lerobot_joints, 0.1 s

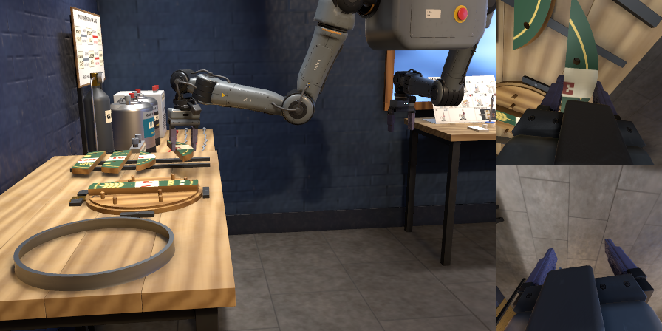R joints 19 4 15 80 -7 -99 -9, 529 -364 857, 0 0 -100, 0 -100 0, 94. L joints 11 12 61 92 -17 -104 -46, 308 655 903, 4 6 -100, -1 -100 -6, 56. Torso joints 507. Base. Camera -1213 1019 1208, 91 -35 -23, -36 -93 -2
{"right_j1.pos": 18.9, "right_j2.pos": 4.0, "right_j3.pos": 14.8, "right_j4.pos": 79.6, "right_j5.pos": -6.8, "right_j6.pos": -99.0, "right_j7.pos": -8.6, "right_grip.pos": 100, "left_j1.pos": 11.3, "left_j2.pos": 11.8, "left_j3.pos": 61.0, "left_j4.pos": 91.6, "left_j5.pos": -16.7, "left_j6.pos": -104.0, "left_j7.pos": -46.0, "left_grip.pos": 60, "t1.pos": 507.4, "forward.pos": 0.0, "left.pos": 0.0, "turn_left.pos": 0.0}

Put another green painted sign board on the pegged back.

{"right_j1.pos": 18.9, "right_j2.pos": 4.0, "right_j3.pos": 14.8, "right_j4.pos": 79.6, "right_j5.pos": -6.8, "right_j6.pos": -99.0, "right_j7.pos": -8.6, "right_grip.pos": 100, "left_j1.pos": 10.9, "left_j2.pos": 13.9, "left_j3.pos": 62.0, "left_j4.pos": 90.1, "left_j5.pos": -13.4, "left_j6.pos": -102.1, "left_j7.pos": -41.4, "left_grip.pos": 49, "t1.pos": 507.4, "forward.pos": 0.0, "left.pos": 0.0, "turn_left.pos": 0.0}
